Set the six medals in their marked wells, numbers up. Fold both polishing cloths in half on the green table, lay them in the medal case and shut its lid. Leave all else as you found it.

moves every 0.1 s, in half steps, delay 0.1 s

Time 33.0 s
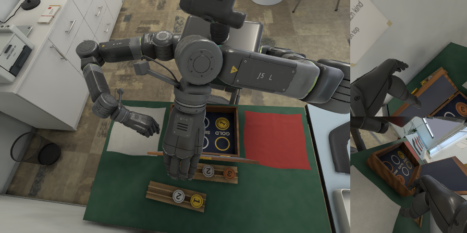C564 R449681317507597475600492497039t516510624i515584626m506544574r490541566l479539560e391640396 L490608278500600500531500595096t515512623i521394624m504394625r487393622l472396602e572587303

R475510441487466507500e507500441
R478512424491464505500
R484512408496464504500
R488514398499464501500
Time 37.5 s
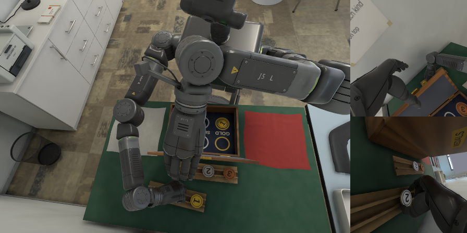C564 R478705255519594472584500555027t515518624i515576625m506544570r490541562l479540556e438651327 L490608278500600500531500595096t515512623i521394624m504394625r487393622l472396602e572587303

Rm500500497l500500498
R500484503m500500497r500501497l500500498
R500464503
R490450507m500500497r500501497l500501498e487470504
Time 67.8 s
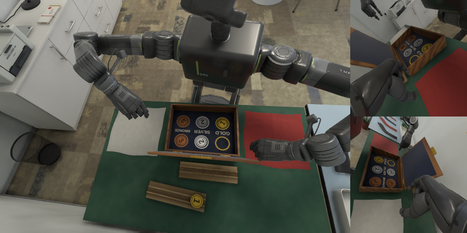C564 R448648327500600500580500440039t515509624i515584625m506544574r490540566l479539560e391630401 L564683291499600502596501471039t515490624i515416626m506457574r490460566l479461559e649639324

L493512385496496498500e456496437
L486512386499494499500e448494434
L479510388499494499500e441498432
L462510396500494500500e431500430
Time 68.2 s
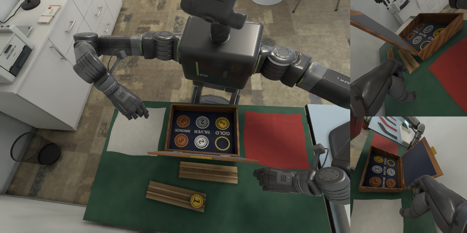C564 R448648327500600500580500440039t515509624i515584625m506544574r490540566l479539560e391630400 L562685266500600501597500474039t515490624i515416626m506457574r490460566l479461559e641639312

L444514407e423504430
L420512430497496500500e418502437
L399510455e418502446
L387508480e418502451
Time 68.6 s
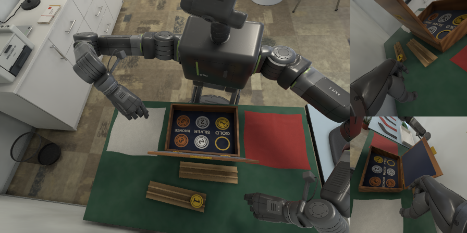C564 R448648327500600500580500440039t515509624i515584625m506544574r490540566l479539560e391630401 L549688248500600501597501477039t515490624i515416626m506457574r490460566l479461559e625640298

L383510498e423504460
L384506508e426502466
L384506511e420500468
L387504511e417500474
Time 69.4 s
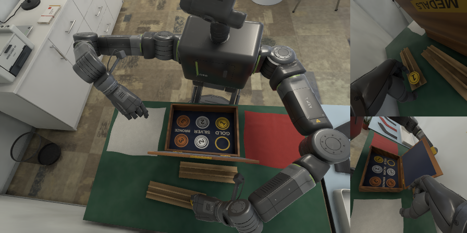C564 R447648327500600500580500440039t515509624i515584625m506544574r490540566l479539560e391630401 L502693249500600500597500477039t515490624i515416626m506457574r490460566l479461559e591640284

L477530505
L494522503
hold
hold
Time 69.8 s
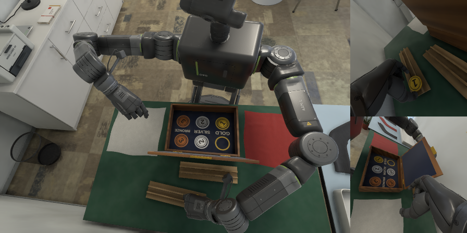C564 R447648327500600500580500440039t515509624i515584625m506544574r490540566l479539560e391630401 L497698250500600500597500477039t515490624i515416626m506457574r490460566l479461559e584643284

hold
L504512502500498500500
L506526500
L504532502
L503524500
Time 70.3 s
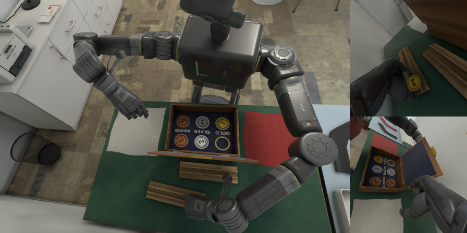C564 R447648327500600500580500440039t515509624i515584625m506544574r490540566l479539560e391630401 L497701250500600500597500478039t515490624i515416626m506457574r490460566l479461559e585645284

L501514501
hold
hold
hold
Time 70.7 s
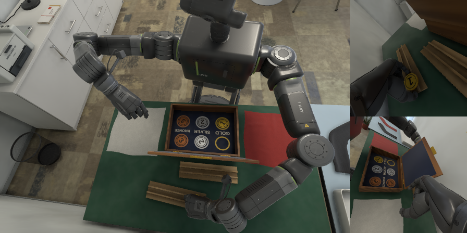C564 R447648327500600500580500440039t515509624i515584625m506544574r490540566l479539560e391630401 L497705250500600500598500478039t515490624i515416626m506457574r490460566l479461559e584647284

Lt500495500i500505500
Lt500489500i500511500
Lt500489500i500512500
Lt500498500i500503500
Lt501493499i501507499m500500498r500500498l500500499
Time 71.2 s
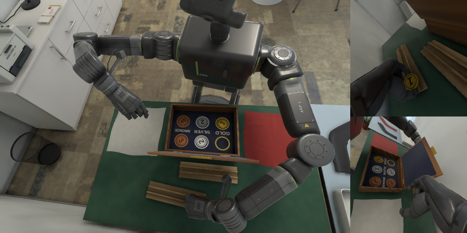C564 R447648327500600500580500440039t515509624i515584625m506544574r490540566l479539560e391630401 L497704250500600500598500478029t515484625i515423626m506457574r490460566l479461559e584647284

Lt501486497i501514497m500500497r500500497l501500497
Lt501483497i502516497m500500497
Lt501481497i502518497m500500497r500500497l501499497
Lm500500497r500500497
Li501518496m500500497l500500498
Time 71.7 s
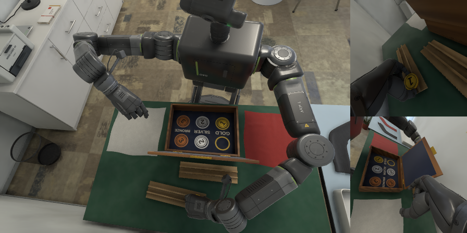C564 R447648327500600500580500440039t515509624i515584625m506544574r490540566l479539560e391630401 L497704250500600500598500478027t515483624i515424626m506457570r490460562l479460556e584647284

Lm500500497r500500497l500500498
L503486500
L503466500m500500497r500499497l500499498
L511452500e510472499
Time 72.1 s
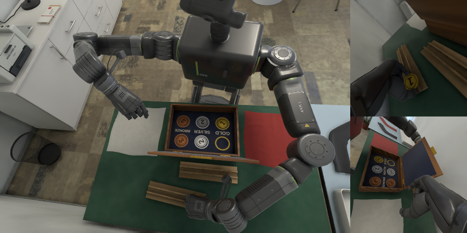C564 R447648327500600500580500440039t515509624i515584625m506544574r490540566l479539560e391630401 L497703250500600500597500478027t515483624i514425625m506457567r490460559l479460554e584647284

L530452499m500500497l500499498e525470501
L557462499m500499498r499499499e547480505
L584474495e566490512
L602482494e579496516
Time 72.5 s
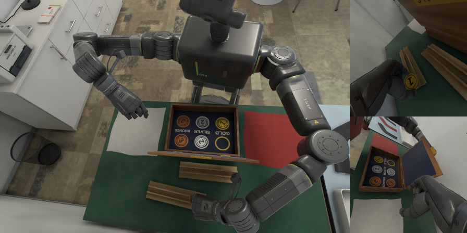C564 R447648327500600500580500440039t515509624i515584625m506544574r490540566l479539560e391630401 L505694249500600500598500478027t515483624i514425625m506456564r490459557l478459551e590642284

L610484494m500499499r500499499l500499499e580498520
L612484493e579496525
L609484493e571496529
L612486496e571498532
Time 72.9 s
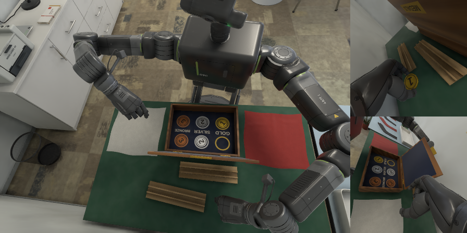C564 R447648327500600500580500440039t515509624i515584625m506544574r490540566l479539560e391630401 L528692247500600499598500478028t515483624i514425625m506455563r490458556l478458551e607641288

L610482503e568496534
L608482518501502499500e571496543
L598478539e575494550
L580480564500504500500t500482496r500499500e576494557
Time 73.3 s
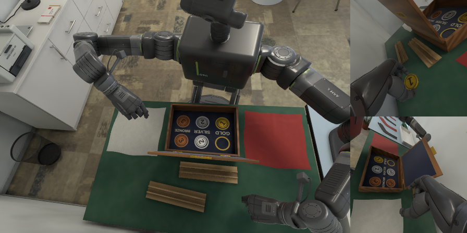C564 R447648327500600500580500440039t515509624i515584625m506544574r490540566l479539560e391630401 L551688249500600500597500477028t515483624i514425625m506455563r490458556l478458551e623640296

L561482588500504500500e573498563
L539480599500506500500e563496564
L523484608501506499500
L513486612501506499500
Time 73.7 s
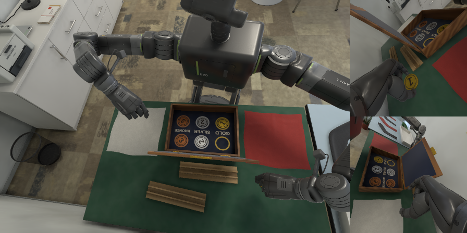C564 R448648327500600500580500440039t515509624i515584625m506544574r490540566l479539560e391629401 L562685267500600499597500474028t514483624i514425625m506455563r490457556l478458551e639639310

L506486610501504499500
L493486609503504500500
L477488607
L454490596
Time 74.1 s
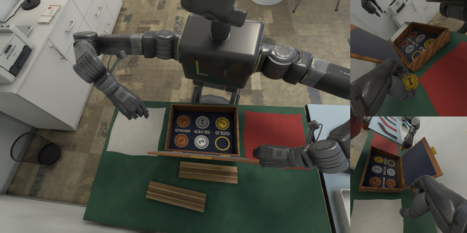C564 R448648327500600500580500440039t515509624i515584625m506544574r490540566l479539560e391629401 L563682290500600500596500471028t514483624i514425625m506455563r490457556l478458551e648639322

L431492582500496500500
L412496561500492500500e465488448
L400498543501490501500
L402504527501492501500
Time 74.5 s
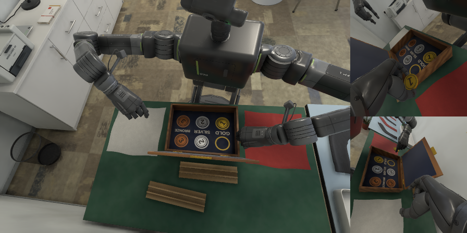C564 R448648327500600500580500440039t515509624i515584625m506544574r490540566l479539560e391629401 L548682306500600500597499474028t514483624i514425625m506455563r490457556l478458551e646638318

L412516520501492501500
L436536514500494500500
L463558508500496500500
L484566504e482520484
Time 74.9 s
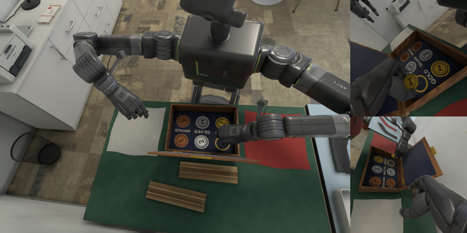C564 R447648327500600500580500440039t515509624i515584625m506544574r490540566l479539560e391629401 L531687310501600500598499479028t514483624i514425625m506455563r490457556l478458551e632638304

L497558503
L501536501
L503514500
hold
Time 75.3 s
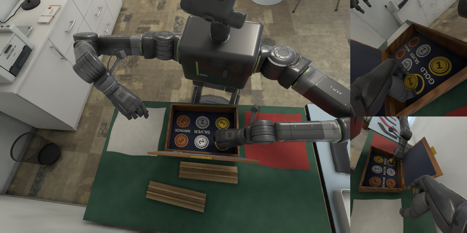C564 R447648327500600500580500440039t515509624i515584625m506544574r490540566l479539560e391630401 L530698310500600501598500479028t514483624i514425625m506455563r490457556l478458551e630641301

L501498501
hold
L501504501
L501516501
L501522501
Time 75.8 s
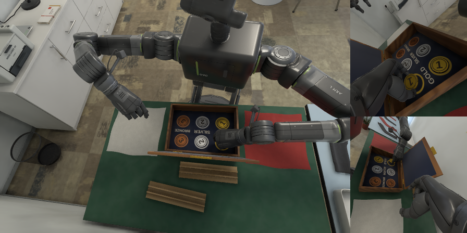C564 R447648327500600500580500440039t515509624i515584625m506544574r490540566l479539560e391630401 L530698310500600500598500480028t514483624i514425625m506455563r490457556l478458551e630642301

L500520503
L501514501
L501506501
hold
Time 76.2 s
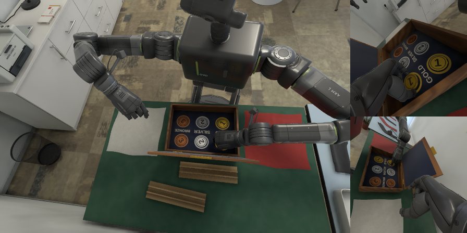C564 R447648327500600500580500440039t515509624i515584625m506544574r490540566l479539560e391630401 L530703310500600501598500479028t514483624i514425625m506455563r490457556l478458551e630644301

hold
Lt500490499i501509499
L501496501t500499500i500501500
Lt500501500i500499500
L500496500t500501500i500498500
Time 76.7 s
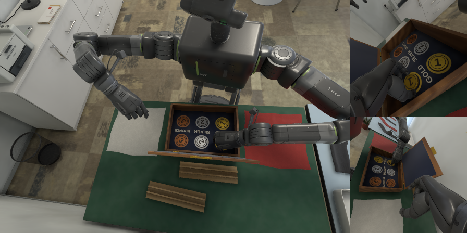C564 R447648327500600500580500440039t515509624i515584625m506544574r490540566l479539560e391630401 L530703310500600500598500479029t514484624i514424625m506455563r490457556l478458551e630644301

L500494500t500502500i500498500
L501492501t500505500i500494500m500501504r500501502l500501501
L501476501t501506500i501494500m500502507r500502506l501502505
L501456501t501504500i501495500m500502508r500501504l500502504
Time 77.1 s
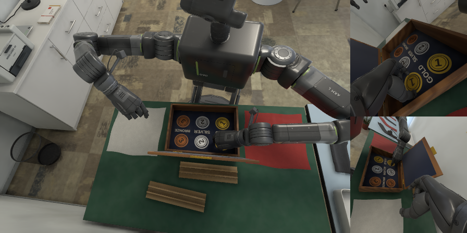C564 R447648327500600500580500440039t515509624i515584625m506544574r490540566l479539560e391630401 L530702310500600500598500479033t514486624i514421625m506455564r490457556l478458551e630644301

L501430501m500500506r500503504l501501506
L506412500m500499504r500502504
L516414490m500499503l501501504e519462515
L530424477m500500502l500500502
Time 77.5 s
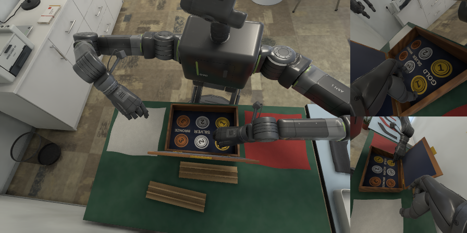C564 R447648327500600500580500440039t515509624i515584625m506544574r490540566l479539560e391630401 L530689310500600500598500480039t515490624i515416625m506457572r490460563l479460557e631639302

L546442462r500500502l500500501
L558462453r500499501
L552478459r500499501
L539486471500500500500
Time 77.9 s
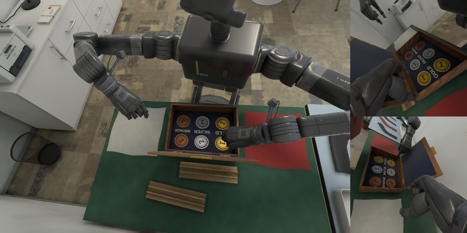C564 R447648327500600500580500440039t515509624i515584625m506544574r490540566l479539560e391630401 L539677303500600500598500480039t515491624i515416625m506457574r490460565l479461559e637635308

L520494486
hold
hold
hold
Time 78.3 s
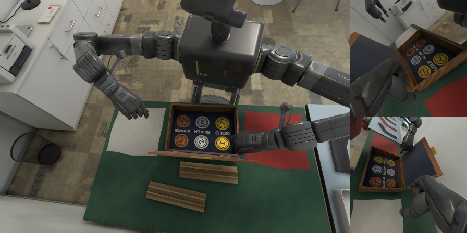C564 R447648327500600500580500440039t515509624i515584625m506544574r490540566l479539560e391630401 L544675298500600500598500480039t515491624i515416625m506457574r490460566l479461559e641636312

hold
B499500501
B492500504
B480500511
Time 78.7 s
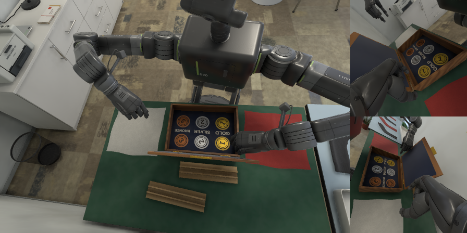C564 R448648327500600500580500440039t515509624i515584625m506544574r490540566l479539560e391630401 L544675299500600500598500480039t515491624i515416625m506457574r490460566l479461559e641636312

B466500519
B453500526
L504494507 B444500531
B439500534
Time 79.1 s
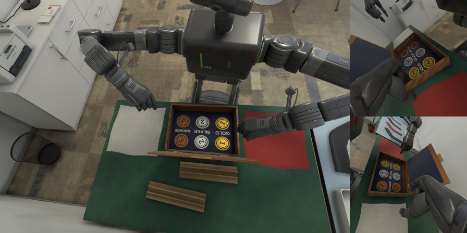C564 R457648337500600500584500445039t515509624i515584625m506544574r490540566l479539560e395630407 L555675315500600500599500486039t515491624i515416625m506457574r490460566l479461559e649636330

B438500535
B442499532
B449499529
B460500523
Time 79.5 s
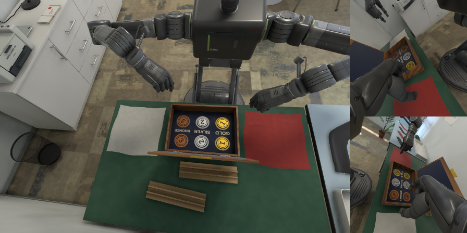C564 R471648355500600500589500454039t515509624i515584625m506544574r490540566l479539560e403630417 L571675343500600500600500496039t515491624i515416625m506457574r490460566l479461559e663636367

B471500517
B486500508
hold
hold
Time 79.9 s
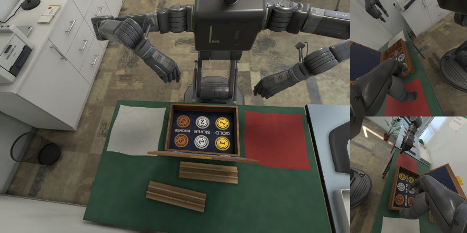C564 R476647363500600500590500457039t515509624i515584625m506544574r490540566l479539560e406630423 L576675355500600500600500500039t515491624i515416625m506457574r490460566l479461559e668636386

hold
hold
hold
hold
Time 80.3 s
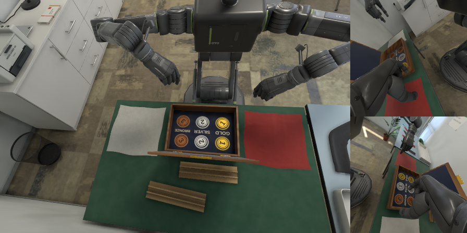C564 R476648361500600500590500457039t515509624i515584625m506544574r490540566l479539560e406630423 L576675353500600500600500500039t515491624i515416625m506457574r490460566l479461559e668636385

hold
hold
R520506492500506500500t500497500i500504500 L507502493500494500500t500503500i500496500
R541514483500514500500 L516506485500486500500
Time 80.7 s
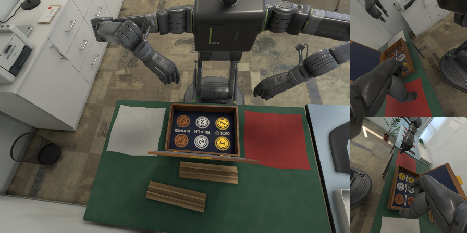C564 R476648362500600500590500457039t515509624i515584625m506544574r490540566l479539560e406630423 L576675353500600500600500500039t515491624i515416625m506457574r490460566l479461559e668636386

R566526471500524500500 L525514474500476500500
R583532460500530500500 L532518467500470500500
R593536456500532500500 L536520463500468500500
R597538454499534501500e542466413 L538520459500464500500
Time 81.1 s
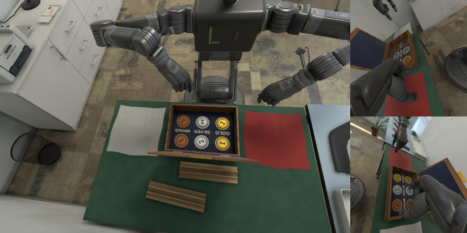C564 R490654354500600501581501442044t515507624i515587625m506544574r490540566l479539560e409627413 L581678347500600501598500518044t515493624i515412625m506457574r490460566l479461559e670637389

R597540454497536500500 L536520457499464499500
R597538454497536500500 L536520460499464499500
R597538454499536499500 L536520460499464499500
R595538454499536499500 L536520460499464501500
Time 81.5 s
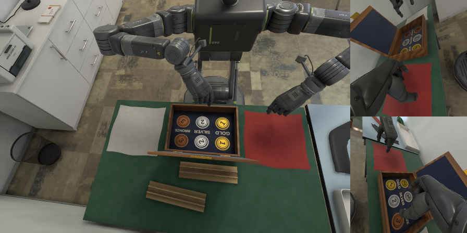C564 R511663344500600501564501423044t515507624i515587625m506544574r490540566l479539560e420621394 L589683338500600501590499543044t515493624i515412625m506457574r490460566l479461559e672638394

R595538454499536499500e596482412 L536520460499466501500
R595538454499536501500e605486416 L535520461499466499500
R595536454499534501500e612494424 L535518461499466499500
R595538454497534500500e618504432 L534518460499464499500
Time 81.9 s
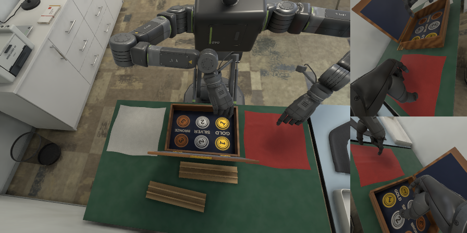C564 R531671335500600501543501410044t515507624i515587625m506544574r490540566l479539560e439618375 L597688329500600500577500564044t515493624i515412625m506457574r490460566l479461559e673639396

R595540451497536500500e623510441 L535520458500464500500
R595538454499536499500e626514452 L534520460500464500500
R593540456499534499500e627520462 L535520461499464499500
R585544458497532500500 L534518460499464499500
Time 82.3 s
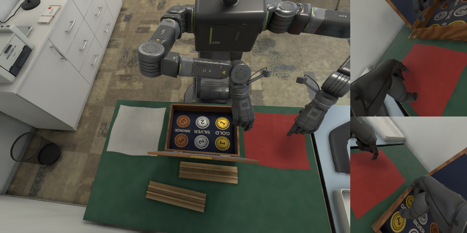C564 R551679324500600501519501402044t515507624i515587625m506544574r490540566l479539560e464619363 L604693320500600501558499582044t515493624i515412625m506457574r490460566l479461559e673640396

R566558468499526501500 L532518461499468499500
R544568477500518500500e568570485 L529516467499470499500
R522564488499510499500e533582488 L520512475499476499500
R506550497e513572493 L513506482500484500500
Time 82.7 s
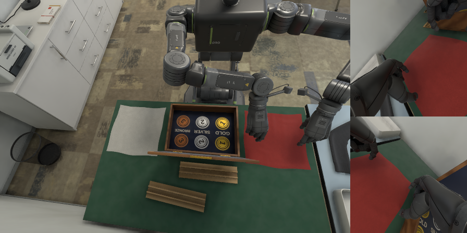C564 R564692318500600501503501400044t515507624i515587625m506544574r490540566l479539560e485628358 L611697312500600500537500593044t515493624i515412625m506457574r490460566l479461559e672641394

R499526501e506540497 L507502493500492500500
L503498500
hold
R499498501
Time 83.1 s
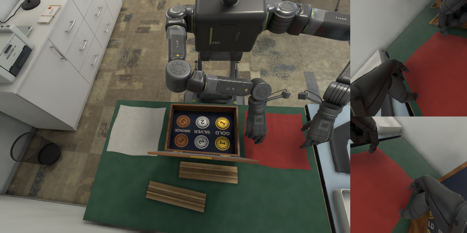C564 R564698318500600500502500400044t515507624i515587625m506544574r490540566l479539560e486638357 L613698310500600500532500595044t515493624i515412625m506457574r490460566l479461559e672641393

hold
hold
L496496501
R496498501
hold
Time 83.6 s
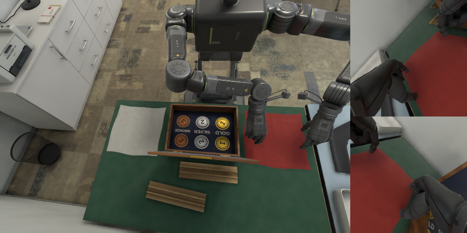C564 R564698317500600500502500400044t515507624i515587625m506544574r490540566l479539560e486638357 L613698310500600500532500595044t515493624i515412625m506457574r490460566l479461559e672641393

hold
hold
R501516504e506524500 L496516504
R504536504e508550500 L497536506
R504542504e507560502 L497544506
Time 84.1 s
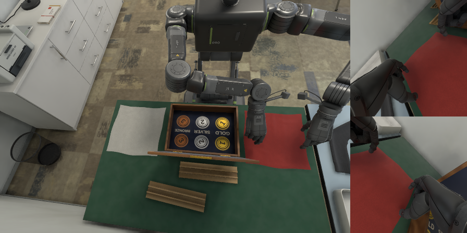C564 R564699317500600500502500400044t515507624i515587625m506544574r490540566l479539560e485640357 L612699310500600500532500595044t515493624i515412625m506457574r490460566l479461559e671642393

R500536503e504554504 L499534501
R500518503500500500500e504532504 L497518503
hold
hold
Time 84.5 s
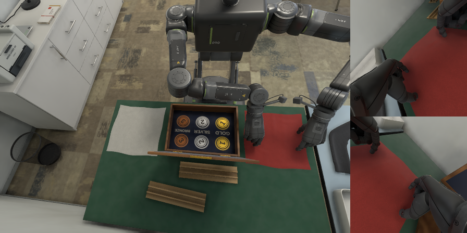C564 R565707318500600501502501400044t515507624i515587625m506544574r490540566l479539560e486650358 L612707311500600500532500595044t515493624i515412625m506457574r490460566l479461559e671643392

hold
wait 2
R497500503 L499500501
R497506503 L501506501499498499500
R496508501 L501508501
